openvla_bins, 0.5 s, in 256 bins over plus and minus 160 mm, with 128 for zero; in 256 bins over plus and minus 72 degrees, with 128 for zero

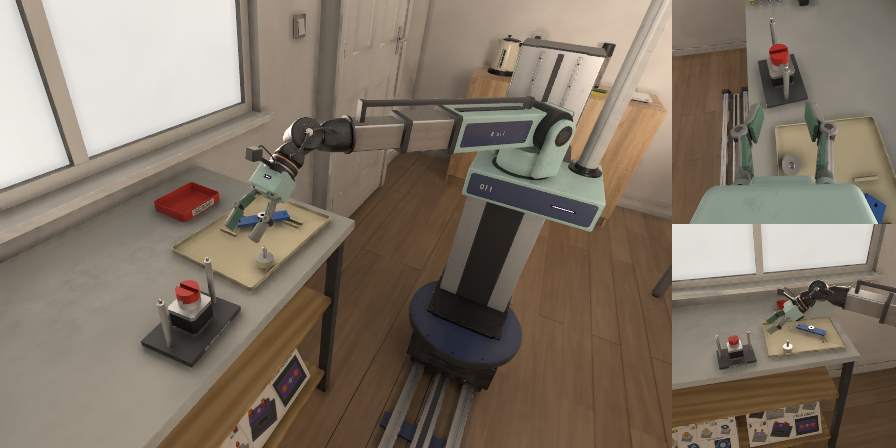R -182 9 778, -49 84 -23, -83 -37 42, 54. Camera 604, 7 -83 -56

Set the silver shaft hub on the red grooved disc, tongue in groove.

173 118 197 128 146 138 144
